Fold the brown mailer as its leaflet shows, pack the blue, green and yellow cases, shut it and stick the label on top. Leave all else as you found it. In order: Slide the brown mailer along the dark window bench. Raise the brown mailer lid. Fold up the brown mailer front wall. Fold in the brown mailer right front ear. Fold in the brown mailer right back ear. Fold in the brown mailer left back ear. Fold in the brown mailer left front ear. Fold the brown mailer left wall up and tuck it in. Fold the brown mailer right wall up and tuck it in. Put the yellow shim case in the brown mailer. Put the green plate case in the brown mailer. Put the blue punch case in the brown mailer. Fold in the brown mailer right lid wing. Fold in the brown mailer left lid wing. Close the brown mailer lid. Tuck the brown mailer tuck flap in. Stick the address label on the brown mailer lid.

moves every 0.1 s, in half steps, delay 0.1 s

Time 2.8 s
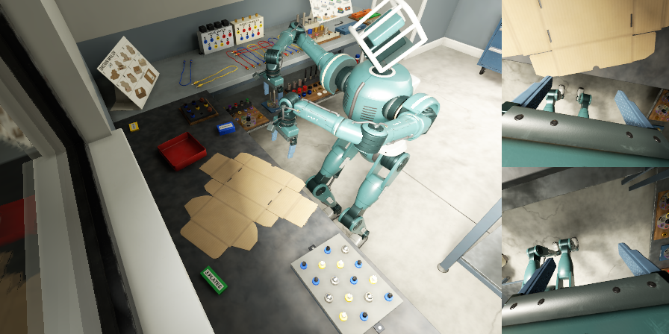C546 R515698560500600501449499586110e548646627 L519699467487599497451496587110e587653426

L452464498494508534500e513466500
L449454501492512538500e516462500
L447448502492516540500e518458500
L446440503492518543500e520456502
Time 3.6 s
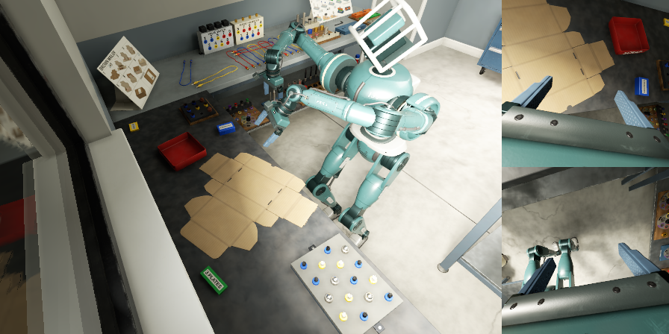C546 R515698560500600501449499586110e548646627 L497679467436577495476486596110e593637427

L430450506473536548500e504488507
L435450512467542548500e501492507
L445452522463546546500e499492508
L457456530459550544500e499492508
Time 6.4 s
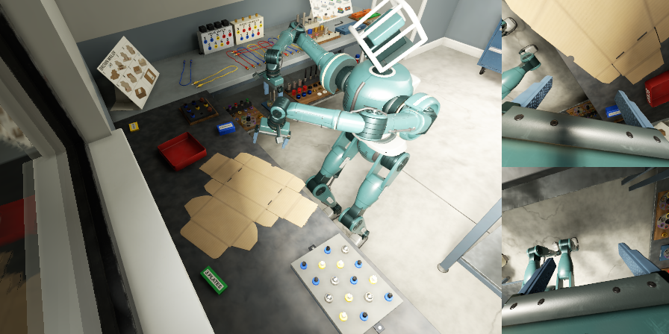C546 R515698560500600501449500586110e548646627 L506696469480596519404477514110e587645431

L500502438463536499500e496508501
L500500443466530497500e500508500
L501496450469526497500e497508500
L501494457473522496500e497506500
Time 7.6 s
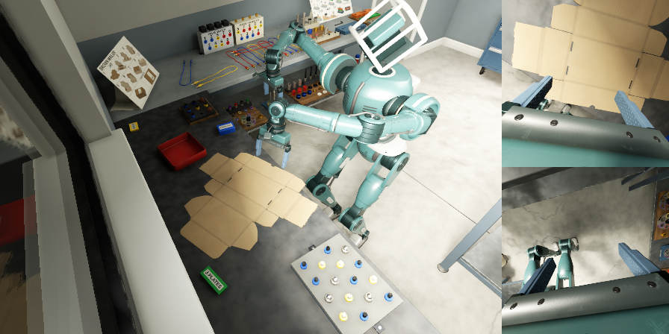C546 R515698560500600501449500586110e548646627 L507696446484597479420500561110e585648431

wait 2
R496500501498502501500
R490500503496504501500
R484500506493508504500e506514511
R479502507491510505500e509518514
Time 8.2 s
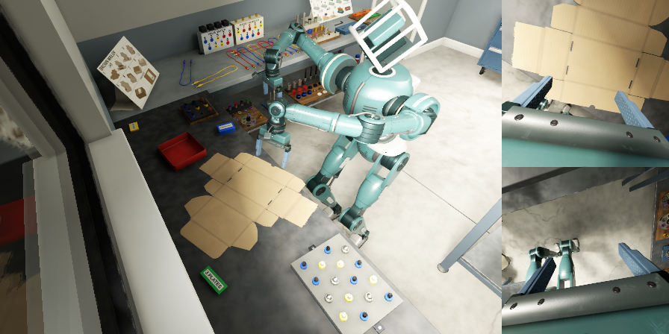C546 R514698560499600499451501587110e548647628 L507696446484597480420500560110e585648431

R475502508489512506500e509524514
R469504507487514506500e507534515
R465504505484514506500e506540516
R463506502482516507500e503542513
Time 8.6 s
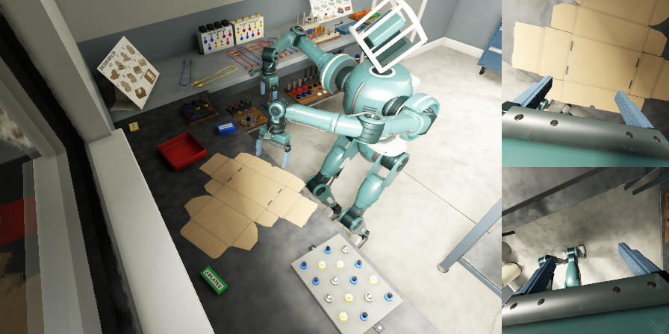C546 R508699562495599490459507591110e550652631 L507696446484597480420500560110e585649431

R460508499482516507500e499550511
R457510494481516508500e494554505
R454512488479514507500e491554502
R452512480479512507500e486554496
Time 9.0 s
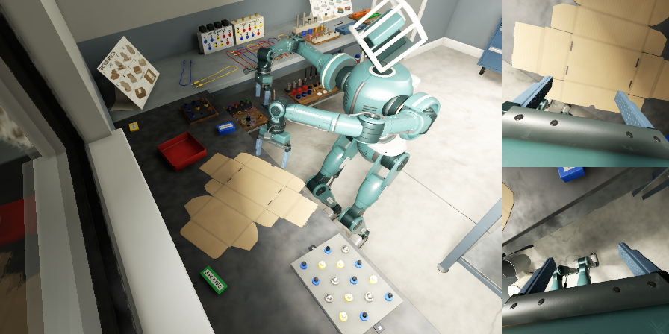C546 R500701561488597478469518593110e549662633 L507696446484597480420500560110e585648431

R453512471481510508500e481556490
R453510461481508508500e472556482
R454508450484504508500e467546475
R455502442485502510500e462536466
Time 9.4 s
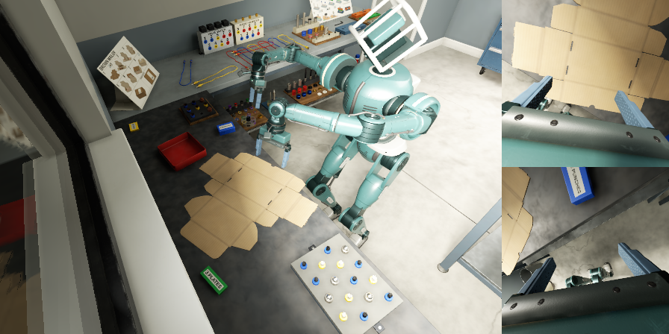C546 R490703555482592465474530592110e545674631 L507696447484597480420500560110e585648431

R455496433488502510500e457530460
R458492431489500512500e455522454
R462486425490496513500e455514452
R465480423493496514500e457504450 L500498500
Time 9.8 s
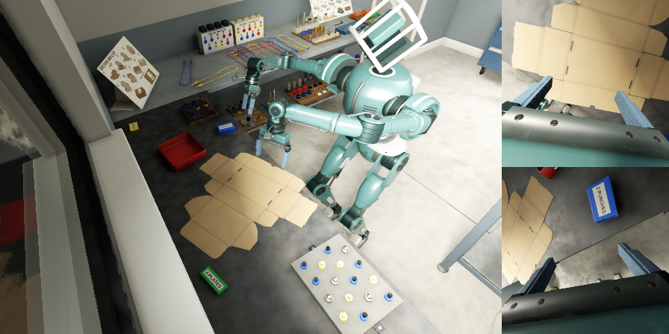C546 R481703541475587458472535589110e537681623 L507696446484597480420500560110e585648431

R469476425497496515500e459490453
R473472426498494517500e463488455
R477468431498494517500e466482455
R479466434498494517500e470476457
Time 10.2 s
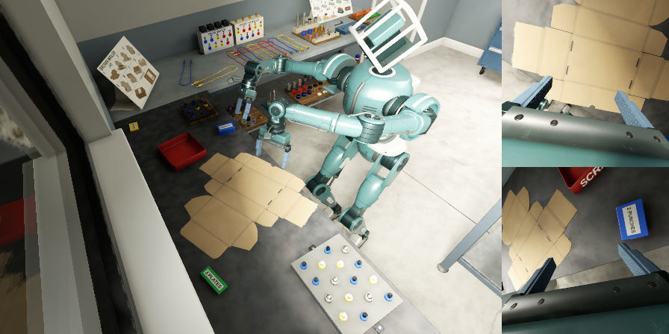C546 R474697523467582454463534587110e526679610 L507696446484597480420500560110e585648431

R481466443501496517500e474478459
R487466449503496516500e478474464
R489470458501496514500e483474470
R490472466503498513500e487478475
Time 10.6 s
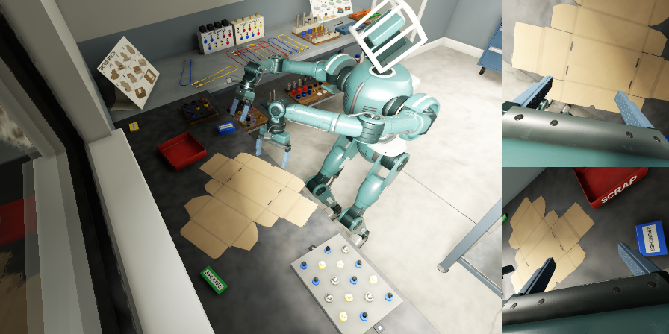C546 R471690513460579454458528586110e522675603 L507696446484597480420500560110e585648431

R494478474502498512500e489482480
R495484481501498507500e496488485
R497492490e496496493
R499496496501500502500e499496496
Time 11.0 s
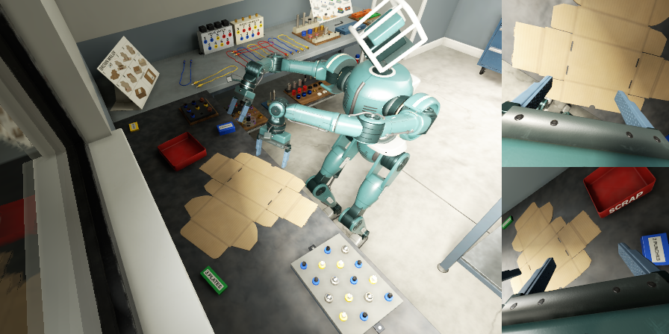C546 R469686508455577454455525586110e520671599 L507696446484597480420500560110e585648431

hold
hold
hold
R484524474502500496460 L480518501492518512460
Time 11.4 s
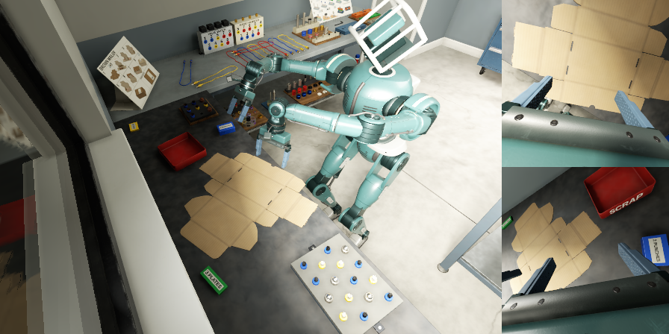C546 R470686508455577455455524586110e519671598 L507696446484597480420500560110e585648431

R471548449505500491460 L460538499485538523460
R461562434508498488460 L451552497483546527460
R462558435507498489460 L453550497483546527460
R465556438507498489460 L454546501483548530460
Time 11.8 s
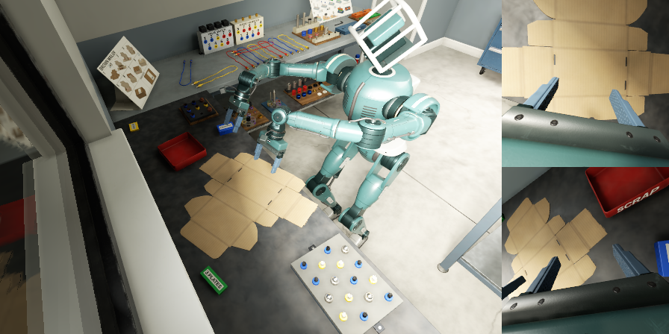C546 R463695498460581458456523587088e516672588 L499704446465591477438496578085e586651428

R465558438507500489460 L454546501483548530460
R464560437507500489460 L453548500482548528460
R462560438507500489460 L459546500483544527460
R462556438507498489460 L474528500491528518460
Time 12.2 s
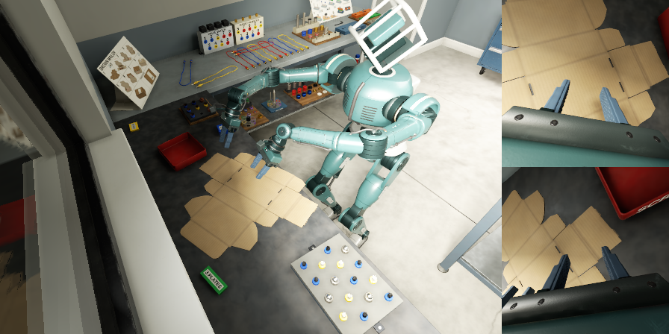C546 R456708485468586462457523587052e513675571 L490713446440578482469499595049e588658423

R465552441507498489460 L491510502498510507460
R478534461505500493462 L498498501498502501465
hold
hold
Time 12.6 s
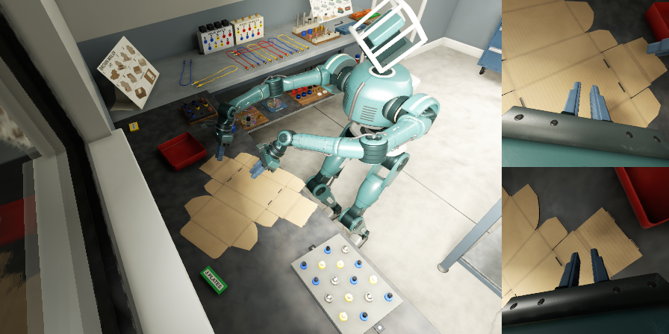C546 R450717475474590465458522588016e515676550 L488716446435574485478500598013e589661421

R498498501
hold
hold
hold
R501538507 L501536504
